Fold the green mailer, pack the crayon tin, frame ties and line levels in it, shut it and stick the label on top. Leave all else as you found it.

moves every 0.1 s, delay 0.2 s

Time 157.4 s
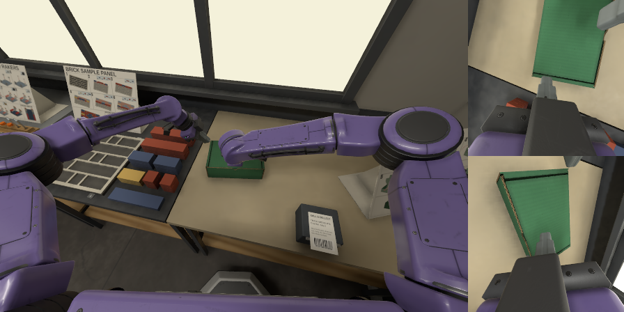C551 R502628355501582557503443582000e576552298 L473628375544587521496526403000e401563296 E502550

L504496495 B450503444
R503497496 B442503437
R501499499 B437504431
B435504428
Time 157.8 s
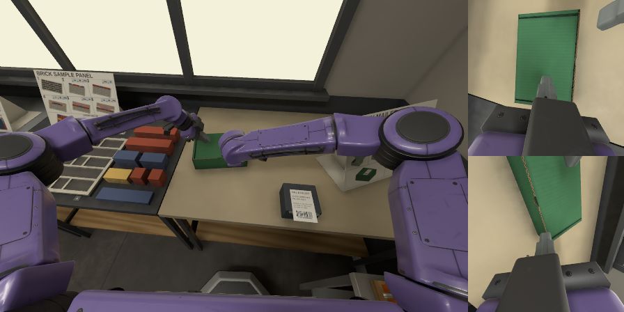C551 R502628355501582557503443582000e573552303 L473628376544587521495526403000e399563297 E502550

R500500500 L500500500 B436504429
B441504435
B448503443
R499501501 B458502456
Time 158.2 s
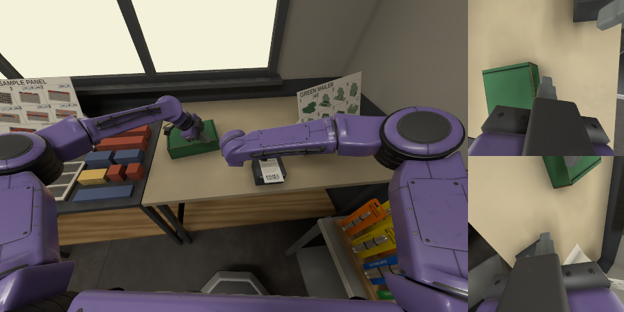C551 R503627355501582557503443582000e574552304 L473628376544587521495526404000e399563298 E502550

R498501502 L497502502 B471501470
R497501502 B485501483
R497502503 L497502502
hold
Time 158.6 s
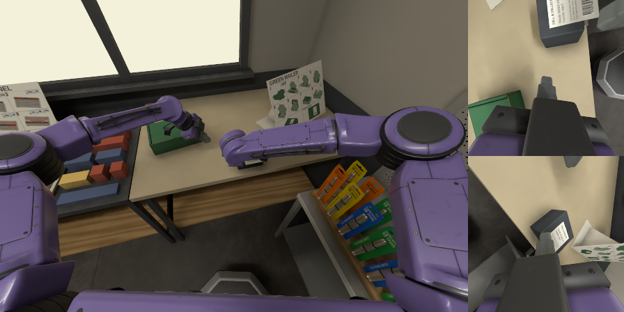C551 R503627356501582558503442582000e575552301 L473628376544587522496526404000e401563298 E502550

hold
hold
hold
hold
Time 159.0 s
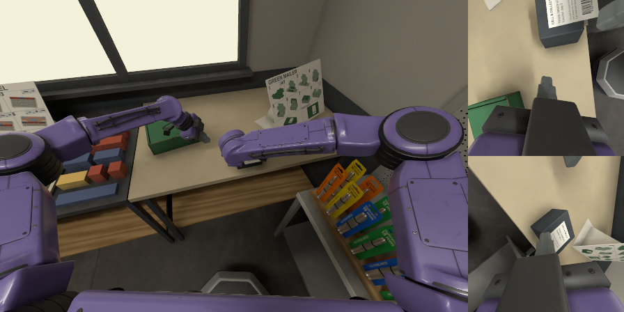C551 R502628355501582557503443582000e576552298 L473628375544587521496526403000e401563296 E502550

L500501501
hold
hold
hold
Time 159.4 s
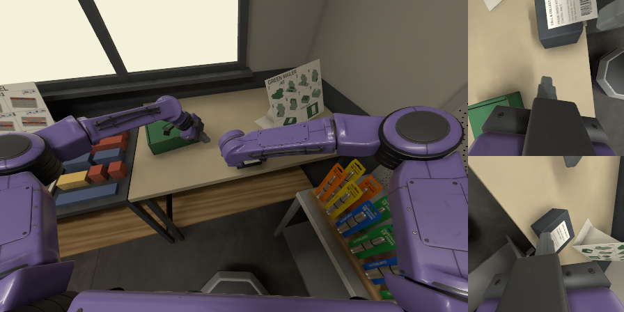C551 R502628355501582557503443582000e576552298 L473628376544587521496526404000e401563296 E502550

R511496496504496500519 B500500500
R521493492509492501538
R531493488513489501500
R536494485515487502509e554502481
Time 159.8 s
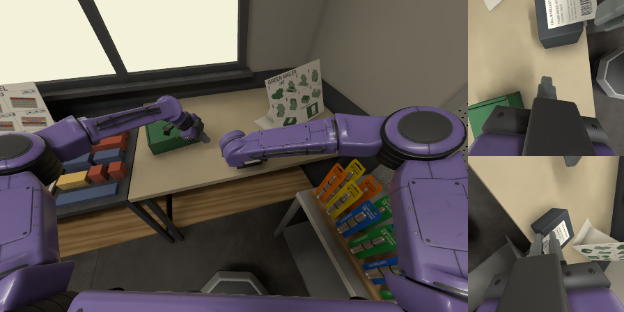C551 R504627355500581559502441581031e576552298 L473628376544587521496526404000e402563296 E502550

R538497484515486502500e557508478
R537499484515486502500e558514475
R532507485513487502500e550519477
R526515487511489501500
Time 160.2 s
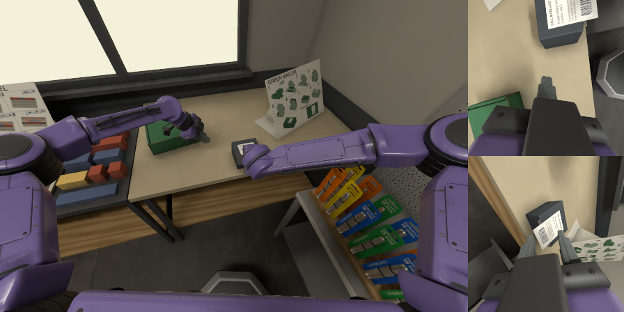C551 R514625351490571570493429570047e591551293 L473628376544587521496526404000e401563297 E502550

R517515491508493501500
hold
hold
hold
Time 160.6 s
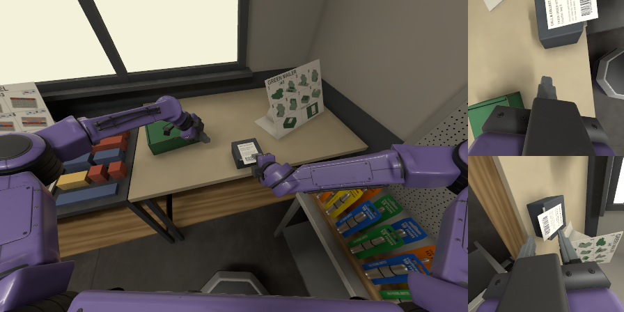C551 R522629347481562576486422560047e605557287 L473628376544587521496526404000e401563297 E502550

hold
hold
hold
hold
R501500500
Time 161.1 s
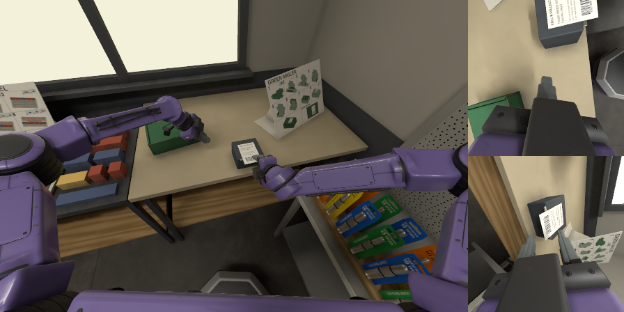C551 R523630346481561577486421559047e606558286 L473628376544587521496526404000e401563297 E502550

hold
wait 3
R497511515
R493522528
R492527534
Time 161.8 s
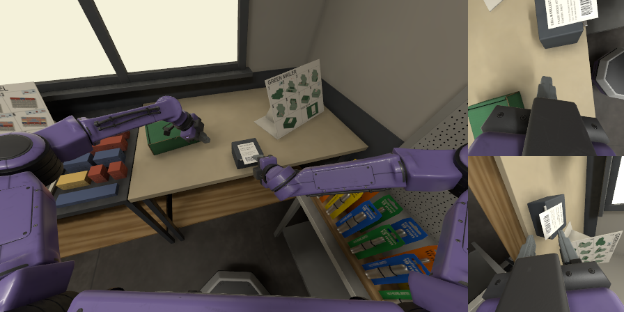C551 R523630347481561577486421560047e606558286 L473628376544587521496526404000e401563297 E502550

R492524529
R495516519
R497509511
hold
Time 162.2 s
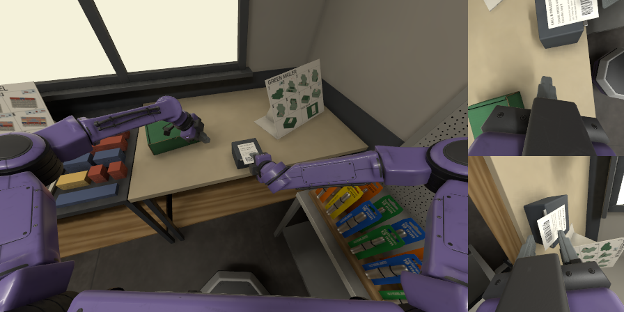C551 R521637356481561577486421560047e602562290 L473628376544587521496526403000e401563296 E502550

hold
hold
R500501500500500500460
R500500500500500500460
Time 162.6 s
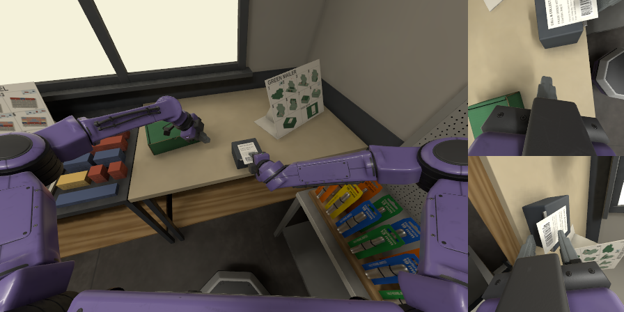C551 R520639358481561577486421560047e600563292 L473628376544587521496526404000e401563297 E502550

R500500500500500500465
hold
R500504503
R500501504
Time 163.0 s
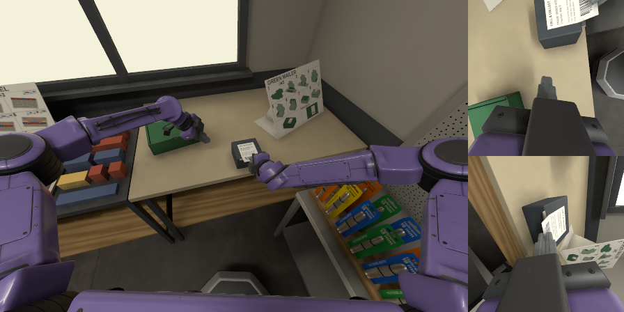C551 R520637359480560578486420558003e600563293 L473628376544587522496526404000e401563298 E502550

R500492505
R499478508
R499466510e501478493
R498448513e501471490
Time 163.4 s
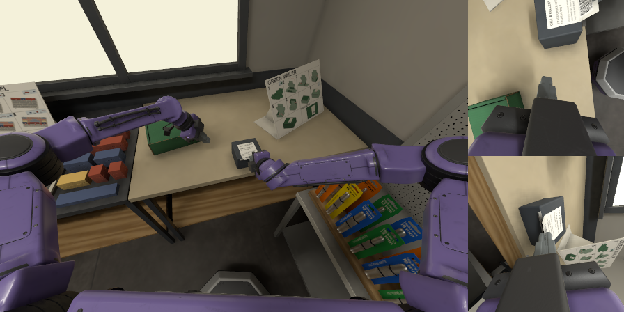C551 R520635359480560578486420558000e600562292 L473628376544587521496526404000e401563297 E502550

R498442514e500470489
R497454509
R498472505
hold
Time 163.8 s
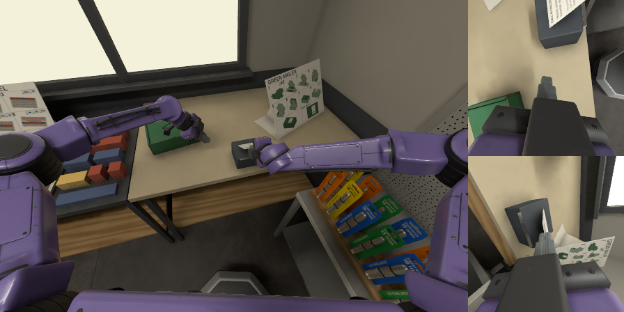C551 R520621362481561577486421559000e600554289 L473628376544587521496526404000e401563296 E502550

hold
hold
hold
R500490499
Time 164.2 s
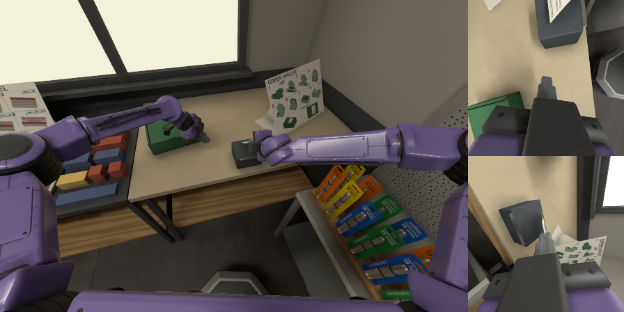C551 R519616363481561577486421560000e600550287 L473628376544587521496526404000e401563296 E502550

R500482500
R501482500
hold
hold
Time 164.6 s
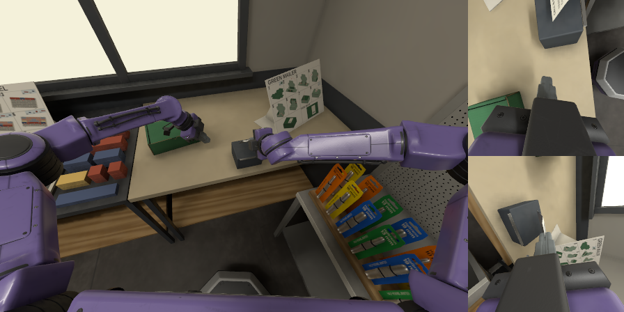C551 R519613363481561577486421559000e600549287 L473628376544587521496526404000e401563296 E502550

R500498500
hold
hold
hold
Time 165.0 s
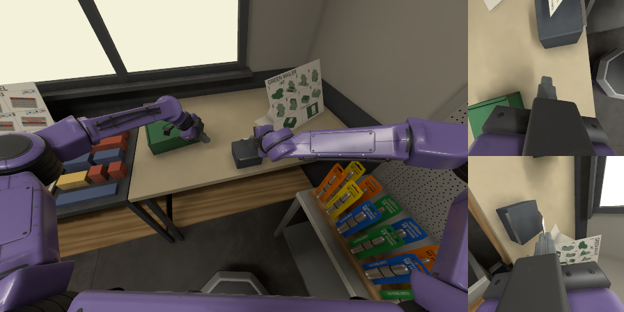C551 R520611363481561577486421560000e600548286 L473628376544587521496526404000e401563296 E502550

hold
B503500504
B513500515
B527501531
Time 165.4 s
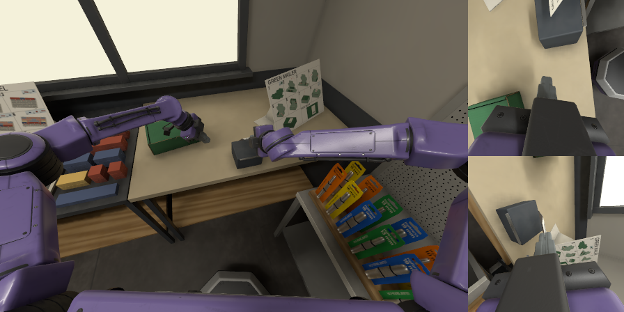C551 R519611363481561577486421560000e600548286 L473628376544587521496526404000e401563297 E502550

R498503504 L497502503 B540502546
R497504505 B550502557
B558503565
R498500500 B562504572
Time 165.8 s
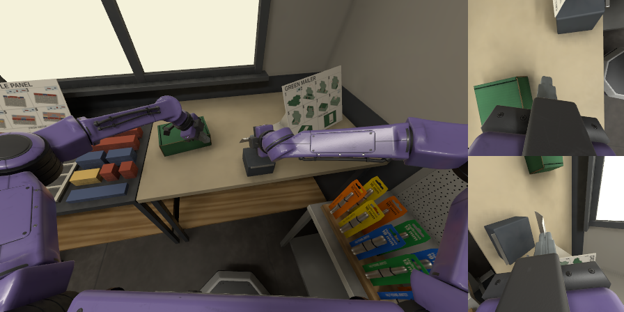C551 R519611363480561577486421559000e601548282 L472628376544587522496526404000e402563297 E502550

L498500499 B562504574
B559504568
L499500499 B552503559
R500499499 B541502548
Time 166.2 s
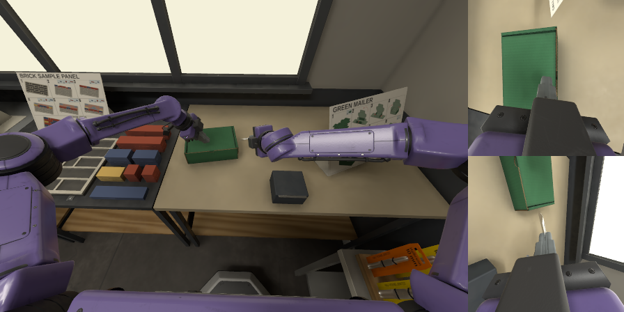C551 R519611363480561577486421560000e601547280 L472628375544587521496526403000e403563295 E502550

B529501533
R502497496 L502497497 B515501517
hold
R503498497 L503498498
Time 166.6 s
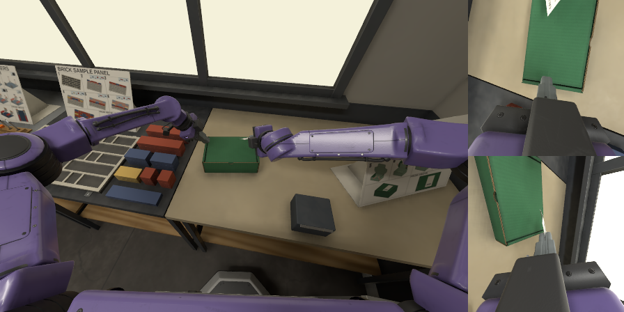C551 R519612363481561576486421560000e601547284 L472629375545587521496526403000e402563295 E502550

hold
hold
hold
R488500507500506500500 L515500498498500496500 B500500500
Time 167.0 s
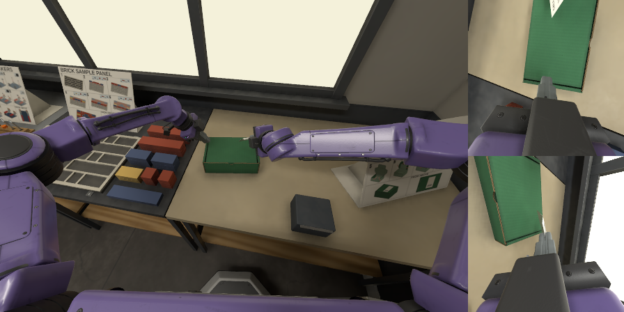C551 R519611363480561577486421559000e600548286 L473628376544587521496526404000e401563297 E502550

R477499513500512500500 L530500494496501492500
R466499518500516500500 L537506493495501490500
R461501520500518500500 L533516494495501490500
R464510517500517500500 L521523497
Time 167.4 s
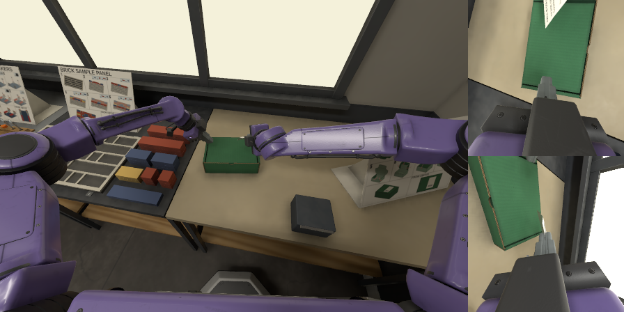C551 R516611365486561578490421560000e596547289 L478628375548586519496524403000e402564298 E502550

R471517513500514500500e450510519 L512525498
R482516507500509500500 L505521498
R491512503 L502517499
R497514500 L501513500
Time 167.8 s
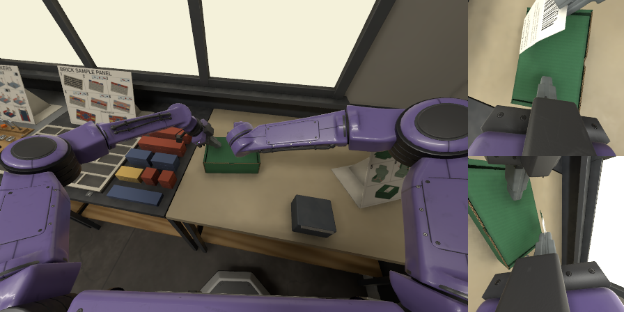C551 R506614371500562579501421562000e578547295 L485635374554582516497520402000e406568300 E502550

R499521497 L500511500
R499528491
R499532486e497513505
R499534483
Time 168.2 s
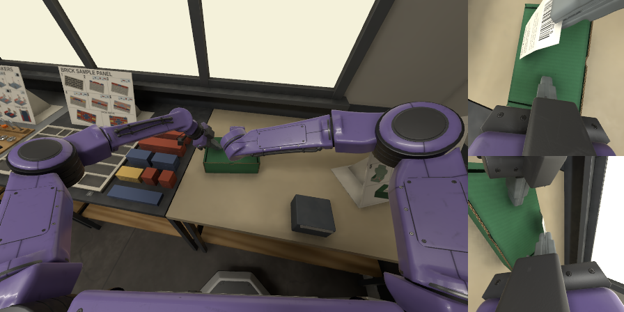C551 R504619371502561579502421561000e573550299 L485637374555582516498521402000e406570301 E502550

R499534484 L500510500
R500531488
R499528492500500500514
R500517498
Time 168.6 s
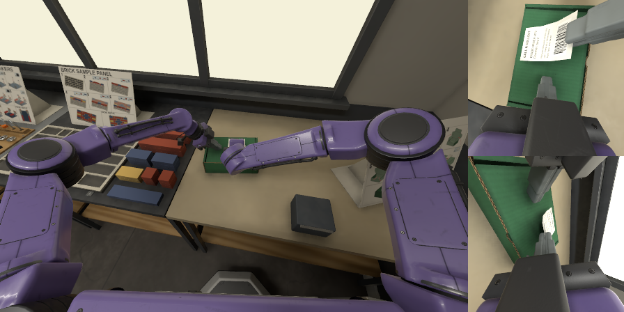C551 R504629366502561579502421561000e572553300 L485637374555582517498521402000e406570301 E502550

R500508502
R500500504
hold
hold
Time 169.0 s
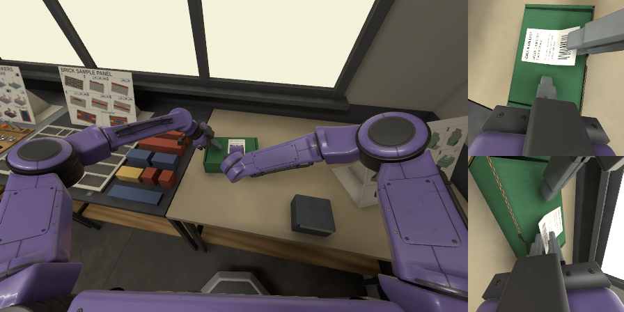C551 R503634365502561579502421561014e571556301 L485637374555582517498521402000e406570301 E502550

hold
hold
hold
hold
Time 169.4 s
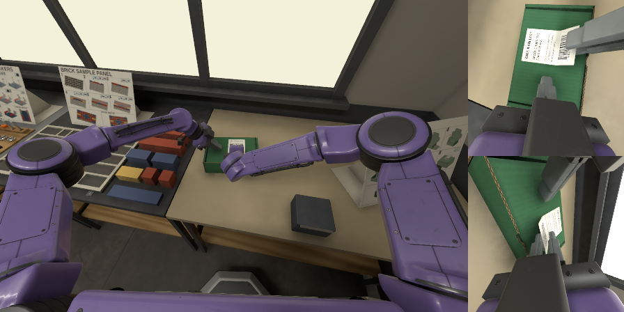C551 R503634365502561579502421561014e571556301 L485637374555582517498521402000e406570301 E502550

R500502503
hold
hold
R500502502
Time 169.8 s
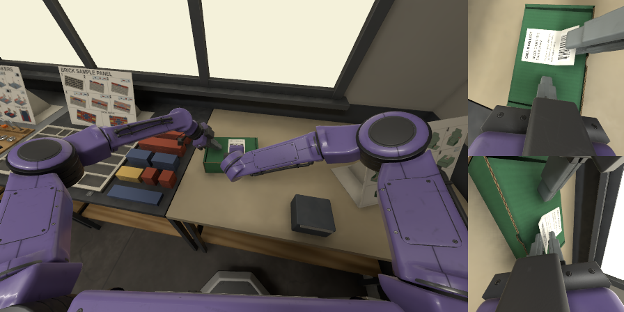C551 R503634365502561579502421561014e571556301 L485637374555582517498521402000e406570301 E502550

R500502502
hold
hold
hold
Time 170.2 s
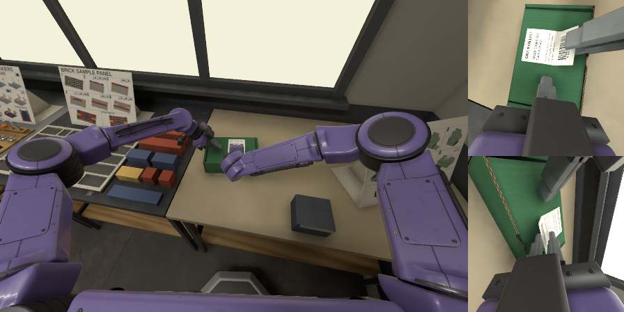C551 R503634365502561579502421561014e570556301 L485637374555582517498521402000e406570301 E502550

hold
R500498488e503498499
R500495476498500500486e506492497
R500489479493500500500e509487495
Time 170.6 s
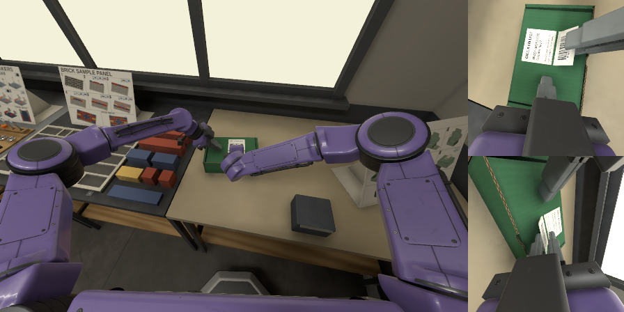C551 R503634365502561579502421561014e570556301 L485637374555582517498521402000e406570301 E502550

R500484494487500500500e510486494
R501487524488500500500e505496498
R501492548e498506502
R501500555e493516506
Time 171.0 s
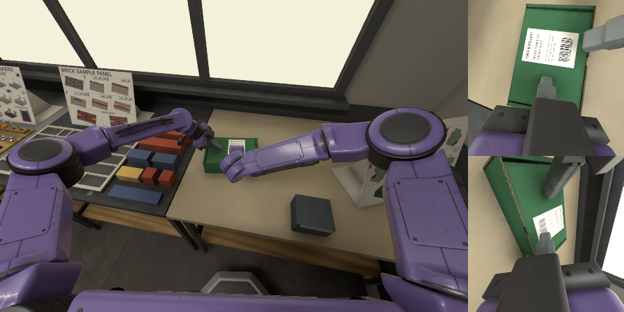C551 R503631360502567575502425567000e572553300 L485637374555582517498521402000e406570301 E502550

R501505552
R501509546
R501511541
R501516534
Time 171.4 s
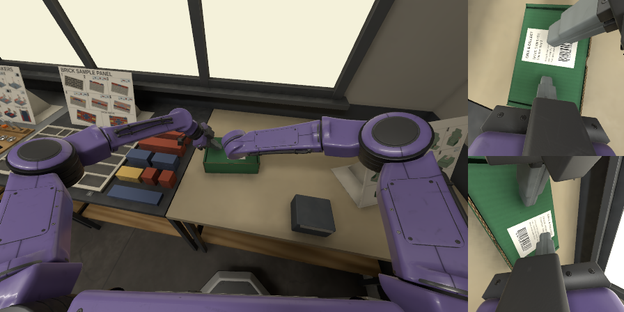C551 R504630375502570571503429570000e571556301 L485637374555582517498521402000e406570301 E502550

R500520526500500500500
R500520516
R500518507
R500512494e502505501
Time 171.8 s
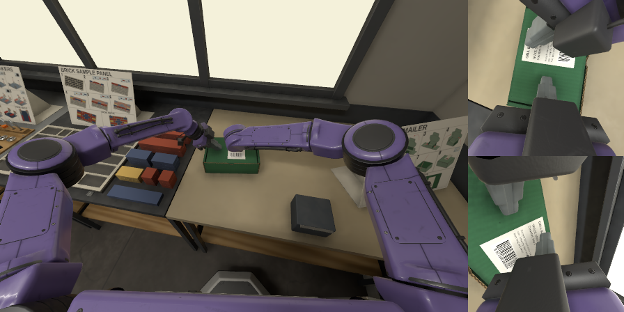C551 R504634385502571571503429570000e567561303 L485637374555582516498521402000e406570301 E502550

R500508482e509499499
R499505471
R499505463
R499505460
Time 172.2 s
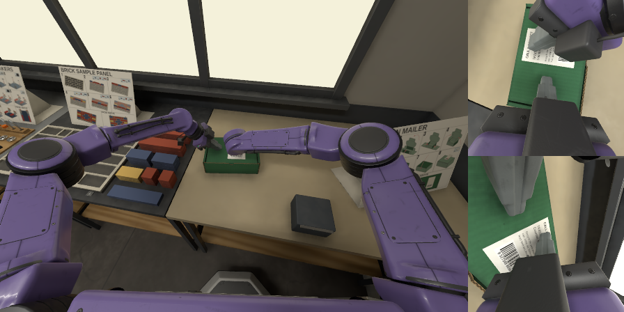C551 R504637383502570571503429570000e567564303 L485637374555582516498521402000e406570301 E502550

R499505459e510488496
R499505459e509491497
R499504461
R499499468
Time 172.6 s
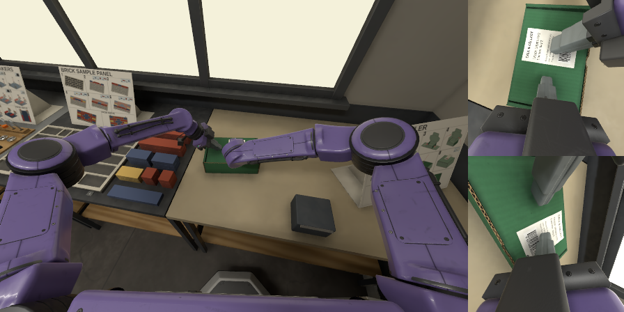C551 R504637371502569572502428569000e570560302 L485637374555582516498521402000e406570301 E502550

R500495478
R500493488
hold
R500499500499500500500
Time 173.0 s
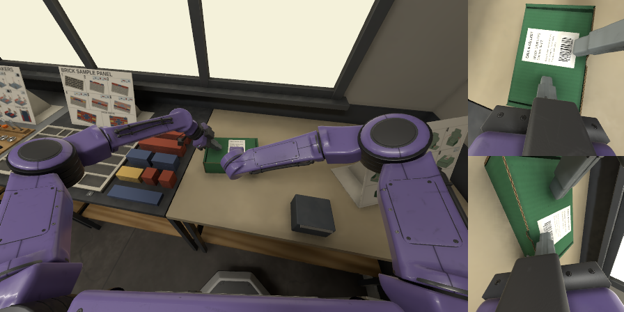C551 R503637361501570572503428570000e572557301 L485637374555582516498521402000e406570301 E502550

hold
R500501502
hold
R500498502 L500507501
R502480501 L500492501e498497498
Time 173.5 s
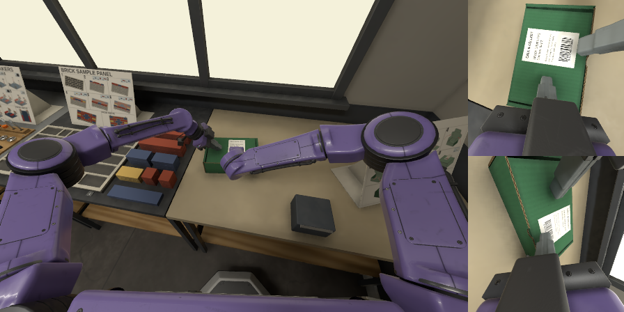C551 R503636360501570571503429570000e572556301 L485637374555582516498521402000e406570301 E502550

R505459500500500500511 L498474500499500501511e496490497
R517447495 L492457497
R531445487500500500535e539471478 L484446491500500500528
R545452480 L474449483
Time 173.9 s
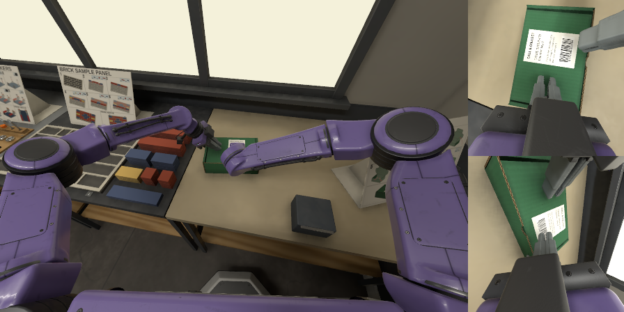C551 R504629359501571571503429571011e574552298 L485634373554582516498520402011e406569299 E502550

R554460477500500500528 L466455480500500500527
R559466477e562486462 L460462478
R558471477e560492459 L459466478
R543480482e544498469 L469476483
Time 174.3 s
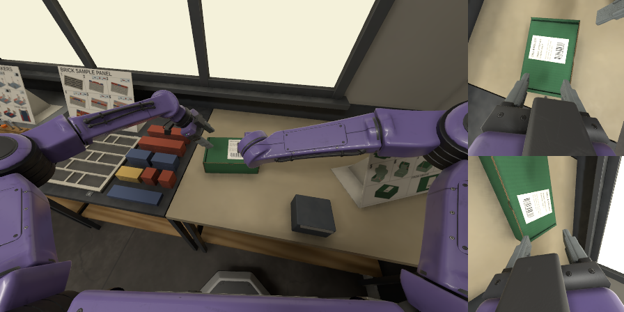C551 R517614354501570571502429570066e588544291 L477618369554582516498521402066e399562295 E502550

R525489489 L482486489
hold
R504500500
hold
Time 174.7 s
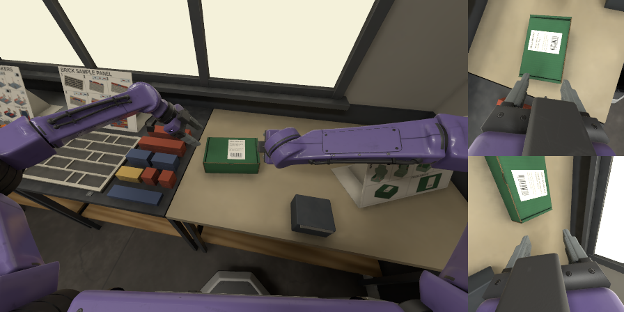C551 R530607349501570571502429570066e603542281 L467611365554582516498521402066e390559288 E502550

hold
L500499499
hold
hold
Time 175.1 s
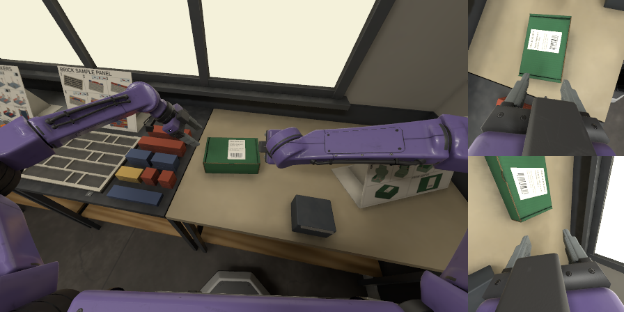C551 R531607349501570571502429570066e604542280 L467611364554582516498520402066e390559287 E502550

hold
hold
hold
hold
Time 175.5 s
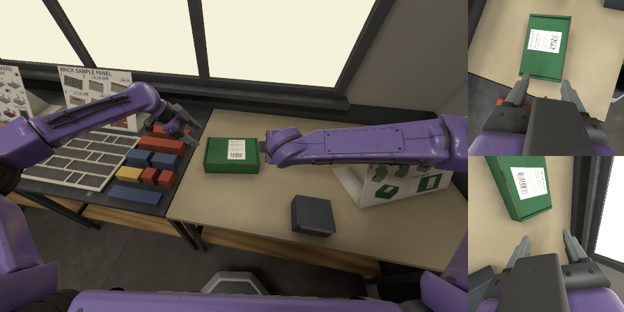C551 R531607348501570571502429570066e604542280 L467611364554582516498520402066e390559286 E502550

hold
hold
hold
hold
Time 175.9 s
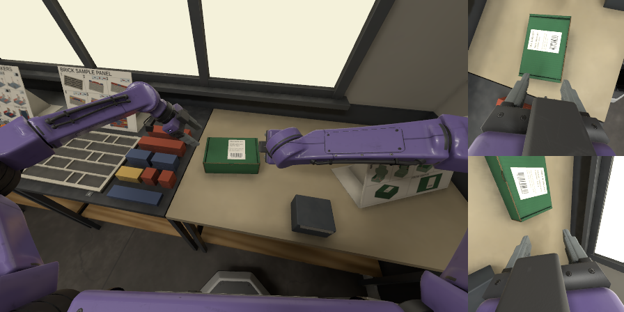C551 R531607349501570571503429570066e604542280 L467611364554582516498520402066e390559287 E502550

hold
hold
hold
hold
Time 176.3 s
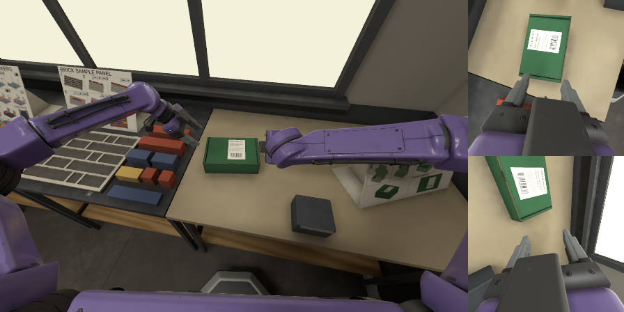C551 R531607349501570571502429570066e604542280 L467611364554582516498520402066e390559287 E502550

done
